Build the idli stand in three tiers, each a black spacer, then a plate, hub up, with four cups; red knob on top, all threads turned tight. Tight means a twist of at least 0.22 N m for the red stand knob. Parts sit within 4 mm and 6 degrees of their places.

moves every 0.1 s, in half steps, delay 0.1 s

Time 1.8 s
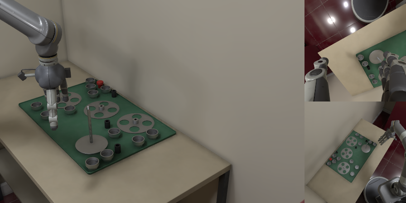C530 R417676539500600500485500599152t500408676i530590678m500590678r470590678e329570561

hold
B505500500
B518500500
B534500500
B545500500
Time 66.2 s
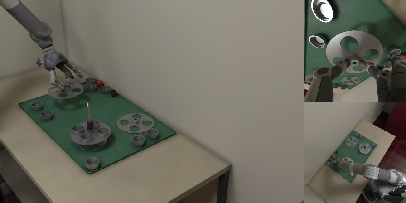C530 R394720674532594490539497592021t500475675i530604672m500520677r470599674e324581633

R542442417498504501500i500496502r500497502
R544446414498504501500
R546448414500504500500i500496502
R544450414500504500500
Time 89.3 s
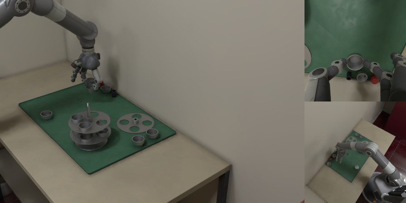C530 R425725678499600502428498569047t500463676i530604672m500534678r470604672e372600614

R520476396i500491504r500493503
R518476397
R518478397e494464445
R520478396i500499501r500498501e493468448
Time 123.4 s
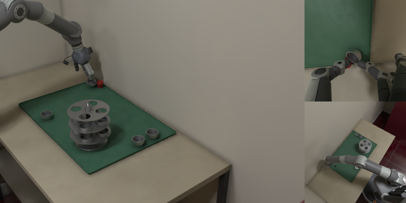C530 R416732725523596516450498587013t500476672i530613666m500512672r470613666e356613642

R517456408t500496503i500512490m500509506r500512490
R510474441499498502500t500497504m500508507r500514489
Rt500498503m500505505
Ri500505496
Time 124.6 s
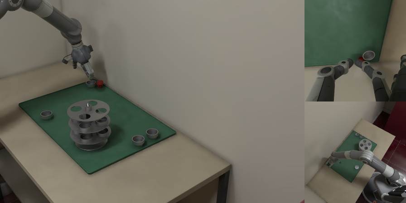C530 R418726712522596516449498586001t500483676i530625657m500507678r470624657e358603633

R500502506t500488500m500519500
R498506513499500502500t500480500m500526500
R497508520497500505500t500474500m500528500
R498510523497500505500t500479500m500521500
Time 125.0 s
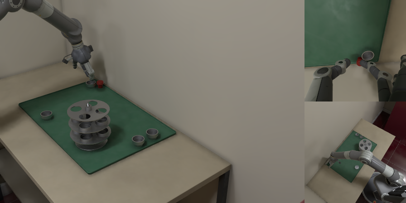C530 R417727715520597515449498586043t500466676i530625657m500532678r470624657e359605635

R496514528497500505500
R495516533497500505500
R496518535497498505500
R497518532497498505500
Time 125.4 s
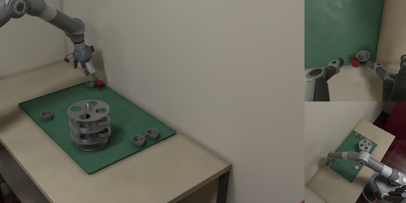C530 R416731721517598513448498586067t500454676i530625657m500544678r470624657e360614639

R498518528497500505500
R497518524497500505500
R497516520497500505500
R500516515
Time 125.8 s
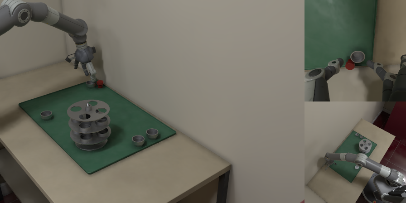C530 R415735727512599510448498586068t500453676i530625657m500544678r470624657e360624644

R501514510499500502500
R500512506
R499510504
hold
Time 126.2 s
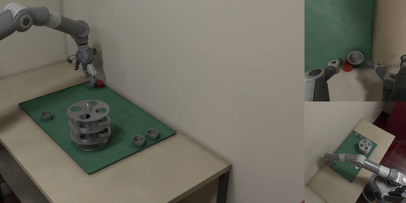C530 R415738729511599509448498586068t500453676i530625657m500544678r470624657e361629645

R500502500500500500500
hold
hold
hold
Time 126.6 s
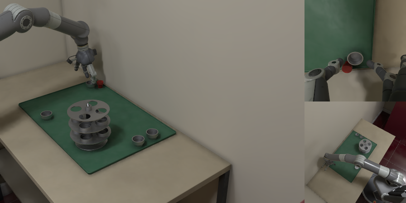C530 R415738729511599509448498586068t500453676i530625657m500544678r470624657e361629645

R500500500t500501500m500499500
R500512500t500505500m500495500
R500524500
R499526498t500505500m500495500
R499518498t500505500m500495500
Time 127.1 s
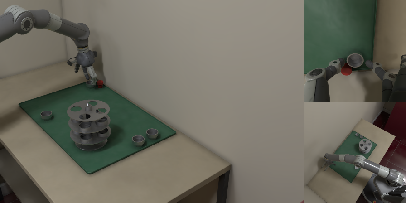C530 R415742729511599509448498586059t500457676i530625657m500540678r470624657e361632646

R500508500t500505500m500495500
R500502500t500505500m500495500
Rt500505500m500495500
Rt500501500m500499500
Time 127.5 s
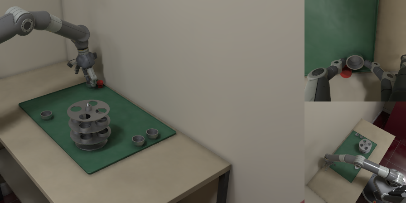C530 R415743729511599509448498586050t500462676i530625657m500536678r470624657e361633646

Rt500506499i500497502m500491498r500498502
R501498496t500511497i500493506m500482495r500493505
R499482484t500515496i500492506m500477493r500493506
R498462465i500492506r500492506
R497450438t500516496i500492506m500477494r500492506
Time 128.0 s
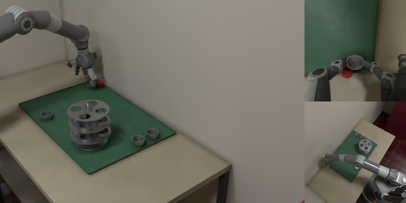C530 R415741726511599509448498586047t500463676i530617662m500534678r470618662e361626644

R496452416i500492505r500492506
R498454407t500515496i500492505r500492505
R497456405499500502500i500492505r500492505
R497460403i500492504r500492505
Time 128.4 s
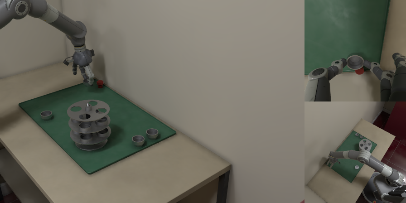C530 R415730708512599510448498586047t500464676i530608669m500534678r470608669e362605631

R497462403i500493504r500492505
R501462402i500493504
R503460403
R507460404i500494503r500499500
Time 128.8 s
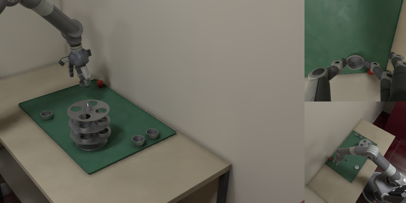C530 R414722687511599510448498585047t500464676i530599674m500534678r470600675e361590617

R509462404
R514462404
R518462405r500497501
R523462406
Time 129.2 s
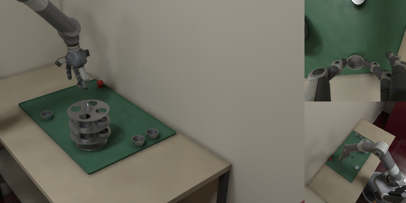C530 R417713666511599510448498585047t500464676i530595676m500534678r470599675e358579602

R525462407
R528462409r500498501
R530462410
R534464409
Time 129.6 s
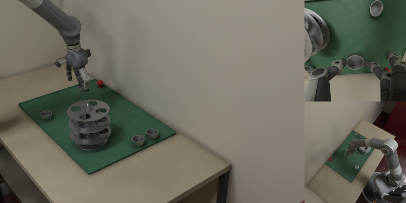C530 R422705645511599509448498585047t500464676i530595676m500534678r470596676e355573589

R536466408
R538470408
R538476410
R534490417
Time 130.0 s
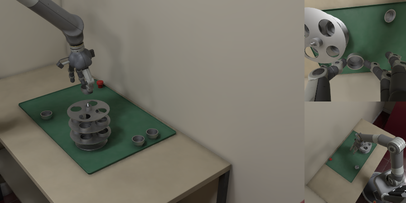C530 R430698625511599509448498585047t500464676i530595676m500534678r470595676e354570578

R529504427
R518518453
R508524479e511508501
R503518495
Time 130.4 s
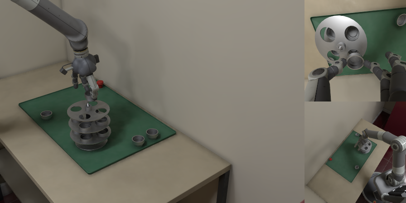C530 R436700612510599510448497586047t500464676i530595676m500534678r470595676e356572575

hold
R499498498
hold
hold
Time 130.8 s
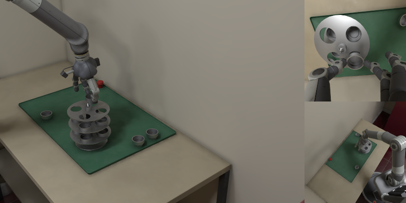C530 R436701611511599509448498586047t500464676i530595676m500534678r470595676e356572575

hold
R499502498
R499504498501500498500
R499512498
R500518500
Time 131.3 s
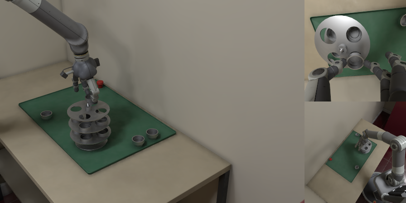C530 R436702611512599510448498586047t500464676i530595676m500534678r470595676e357572575

R500518500
R500514500
R498508499
hold
